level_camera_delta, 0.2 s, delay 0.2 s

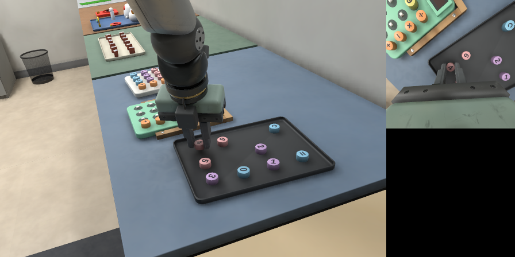R -22 341 532, 6 97 25, 97 0 -23, 20. Camera 369, -5 51 86, 100 10 0

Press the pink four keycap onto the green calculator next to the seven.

R485460536500505500481
